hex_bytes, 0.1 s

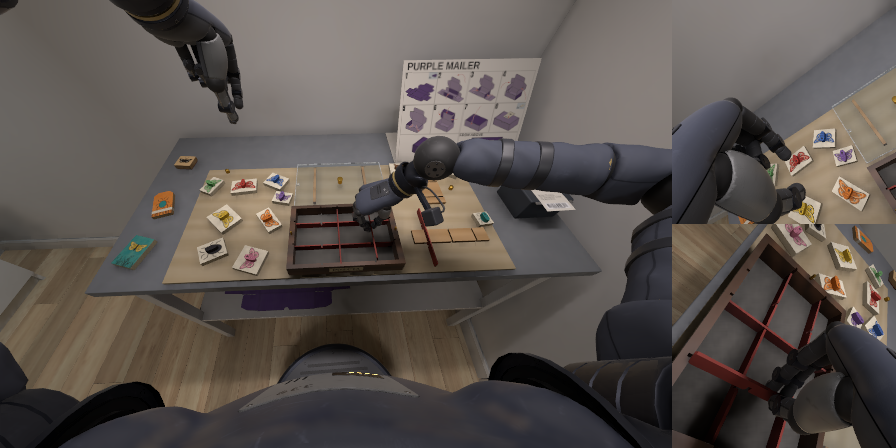R 85 451 320, 9 99 9, -100 9 2, 0, tips 14 40 124, 23 52 125, 6 53 125, -10 43 56, -22 42 51. L -156 175 348, 0 100 0, 7 0 -100, 14, tips 15 -26 124, 15 -66 126, 6 -44 74, -10 -40 66, -21 -39 60. Base. Camera 523, 0 81 58, 100 0 0

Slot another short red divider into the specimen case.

80380F8058037FB82CFFF800800800800800800800800800800800800800800800800800800800800800DA6800800800800800800800800800800800800800800800800800800
